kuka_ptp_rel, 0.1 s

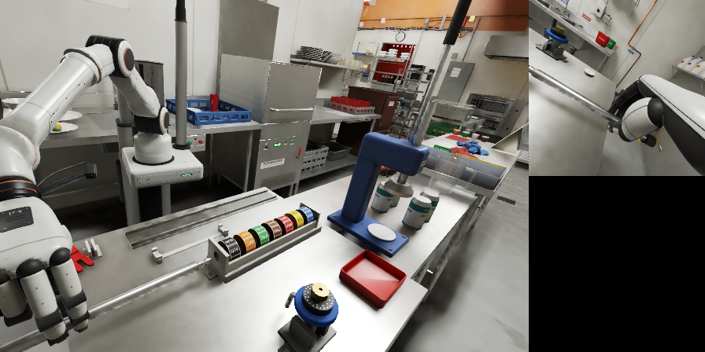R joints 31 43 74 59 42 -99, 828 -275 57, 33 10 -94, 93 12 34, 13, tips 22 49 176, 34 84 178, 9 84 178, -14 61 80, -31 59 72. Torso joints 487. Camera 1182 -205 448, -74 54 -41, 54 83 13

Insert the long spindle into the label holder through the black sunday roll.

PTP_REL {A1 -0.33, A2 -0.36, A3 0.56, A4 0.39, A5 -0.41, A6 -0.04}
GRIP(0.4)
